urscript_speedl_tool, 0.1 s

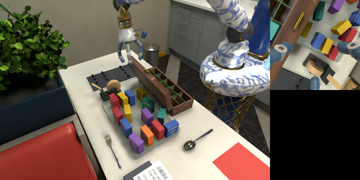R -36 421 708, 11 96 -25, -87 -3 -50, 82, tips 0 -50 147, 42 25 146, -42 24 147. Base. Camera 674, -3 66 75, 100 4 0

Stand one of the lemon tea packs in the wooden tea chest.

speedl(in_tool([0.020, 0.160, 0.158, 0.19, 0.26, -0.10]), a=5)
rq_move(107)
set_thumb([0.000, 0.000, 0.000])
set_index([0.000, 0.000, 0.000])
set_middle([0.000, 0.000, 0.000])
set_base([0.000, 0.000, 0.00])
